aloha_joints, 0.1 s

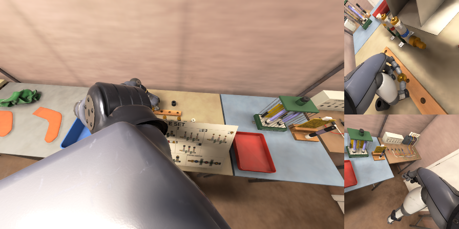R joints -2 119 21 113 104 -62 35, 476 -354 538, 0 0 -100, 100 0 0, 96, tips 15 -12 123, 21 106 124, 4 106 125, -13 107 122, -28 104 102. L joints -37 45 30 80 96 -72 -98, 239 531 41, 0 0 -100, -57 82 0, 9, tips 17 -29 106, 18 -63 108, 7 -44 67, -10 -40 60, -22 -40 54. Torso joints 888. Base. Head 57 58. Camera 88 58 735, 29 44 -85, 83 -55 0
[-0.640, 0.785, 0.531, 1.399, 1.668, -1.261, -1.709, 0.10, 0.017, -0.029, 0.106, 0.018, -0.063, 0.108, 0.007, -0.044, 0.067, -0.010, -0.040, 0.060, -0.022, -0.040, 0.054, -0.040, 2.080, 0.358, 1.974, 1.810, -1.075, 0.604, 1.00, 0.015, -0.012, 0.123, 0.021, 0.106, 0.124, 0.004, 0.106, 0.125, -0.013, 0.107, 0.122, -0.028, 0.104, 0.102, 0.888, 0.000, 0.000, 0.000, 0.987, 1.013]

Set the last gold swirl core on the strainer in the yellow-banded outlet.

[-0.717, 0.815, 0.594, 1.569, 1.675, -1.271, -1.575, 0.00, 0.017, -0.031, 0.105, 0.019, -0.059, 0.106, 0.007, -0.045, 0.065, -0.010, -0.041, 0.058, -0.022, -0.041, 0.052, -0.041, 2.081, 0.359, 1.972, 1.811, -1.075, 0.602, 1.00, 0.015, -0.012, 0.123, 0.021, 0.106, 0.124, 0.004, 0.106, 0.125, -0.013, 0.107, 0.122, -0.028, 0.104, 0.102, 0.887, 0.000, 0.000, 0.000, 0.986, 1.013]
